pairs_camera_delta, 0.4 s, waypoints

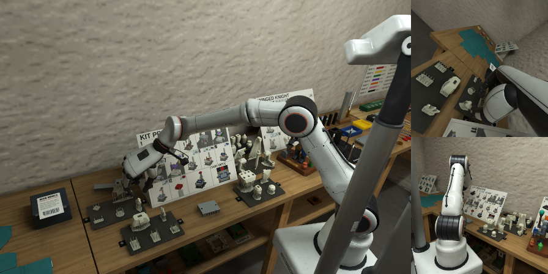R -255 203 1108, -20 77 60, -86 16 -49, 18, tips 22 39 177, 23 94 178, 8 62 106, -14 57 94, -30 56 85. Base. Camera 853, 6 -86 -51

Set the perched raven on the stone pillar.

position x=-2 y=+34 z=+20 grip=+1 thumb thumb_x=+0 thumb_y=-1 thumb_z=+0 index index_x=+0 index_y=+0 index_z=+0 middle middle_x=-1 middle_y=+0 middle_z=+0 ring ring_x=+0 ring_y=+0 ring_z=-1 little little_x=+0 little_y=+0 little_z=+0 | base forward=+0 left=+0 turn_left=+0.0
